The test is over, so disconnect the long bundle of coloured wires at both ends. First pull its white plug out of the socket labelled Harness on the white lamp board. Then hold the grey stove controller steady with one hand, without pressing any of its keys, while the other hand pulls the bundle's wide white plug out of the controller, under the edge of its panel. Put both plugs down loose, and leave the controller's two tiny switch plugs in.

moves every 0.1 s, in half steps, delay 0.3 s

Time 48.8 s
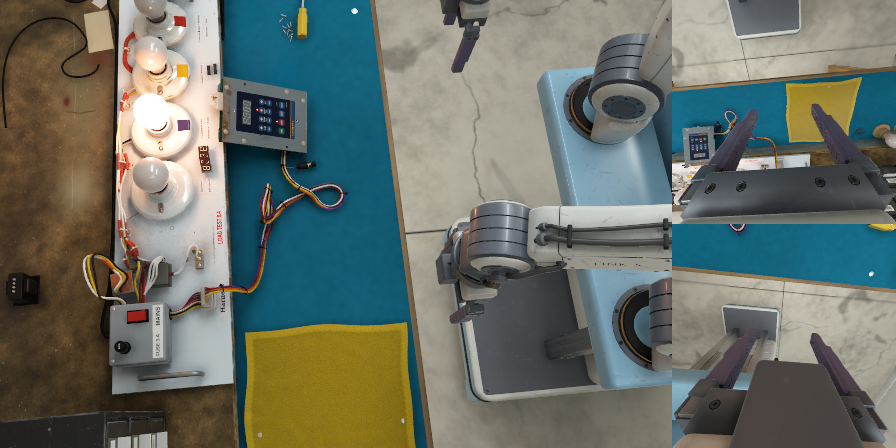C573 R554717399500600500491500600080e615619377 L547708294500600500510500400080e615619285

hold
R500504500 L500504500
R500518500e500518500 L500518500e500518500
R500536500e500536500 L500536500e500536500
R500556500e498552500 L500556500e498552500
R500566500e496558502 L500566500e498558500
R500568500e496558502 L500568500e496560500
R500564500e498558502 L500564500e498560500
R500560500e500558500 L500560500e500558500
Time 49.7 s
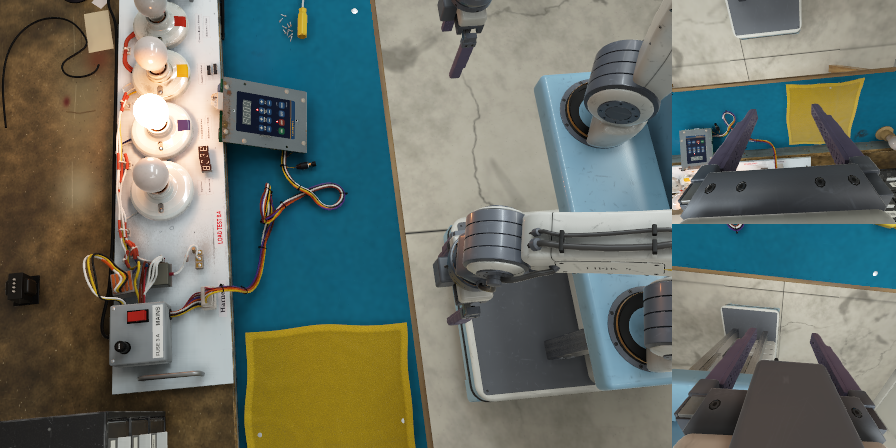C573 R554724399500600500491500600080e615625377 L547715294500600500510500400080e615626285

R500554500e502558498 L500554500e502558500
R500542500e506556497 L500542500e506556499
hold
hold
hold
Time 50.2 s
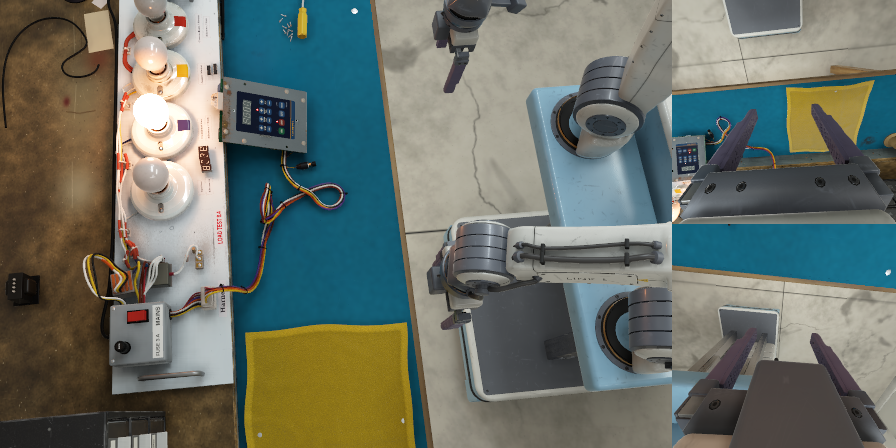C573 R554736399500600500491500600080e615636377 L547727294501600500510500400080e614637285

hold
R487504488500498502460 L490504501500500502476
R471504476498494504460 L478506501500500504500
R444506459495488509460 L461508504499500508500
R424508445492484513460 L445510506499500512500
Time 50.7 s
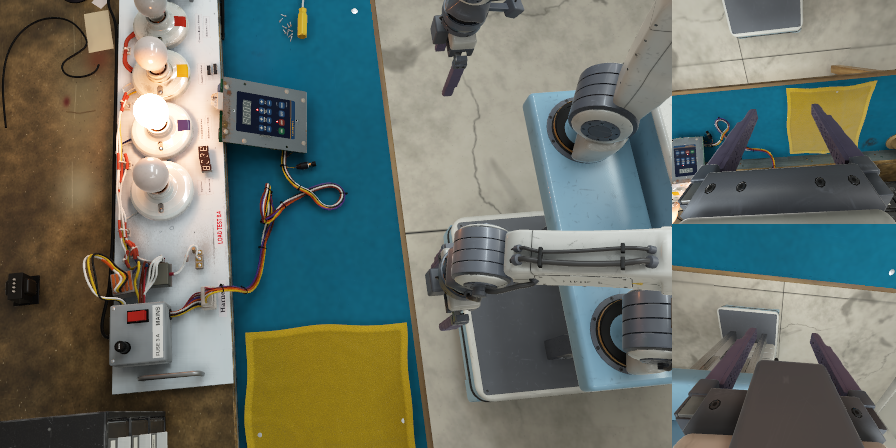C573 R554737399500600500491500600080e615639377 L546728294500600500510500400062e615640285

R403510430492478515460 L429512508498500516500
R391512419492476517500 L414516508498500518500
R383512412490474519500 L402518509500500520500
R380512409490474521500 L398520510499500522500
R380512408490474521500 L394520510499500524500
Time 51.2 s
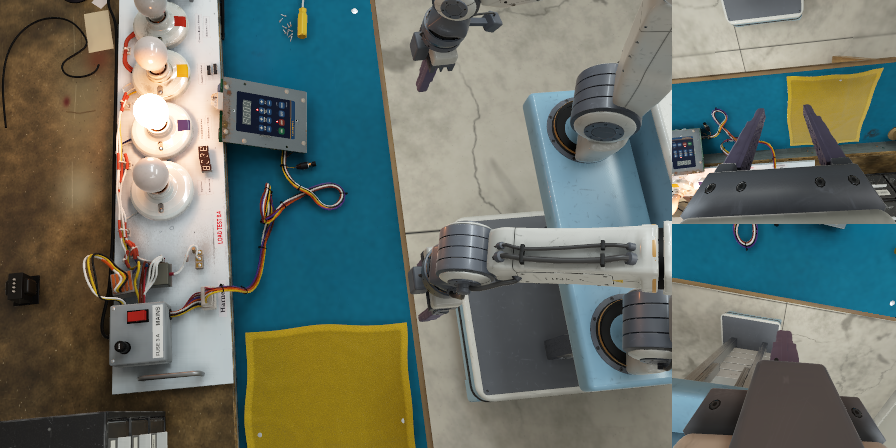C573 R540738388493600496480503598000e607639378 L536730295493600499510499400056e609641286

R380512408490474521500 L392520510499500524500
R380512408490474521500 L392518510497500524500
R378512409488474521500 L392518510497500524500
R378510409488476521500 L392518510497500524500
R380510409488476521500 L392518510499500524500
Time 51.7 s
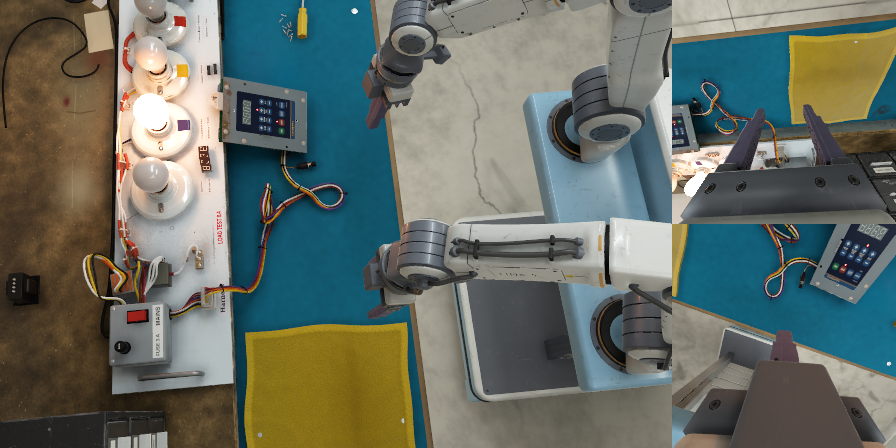C573 R517741370481597487463505593000e593643376 L516734297479598498510500400056e597645288

R380510408490474521500 L392518510499500524500
R382510408490474521500 L392518510499500524500
R380512408490474521500 L392518510499500524500
R380510409490474521500 L392518512497500524500
R380510409490474521500 L394518512497500524500
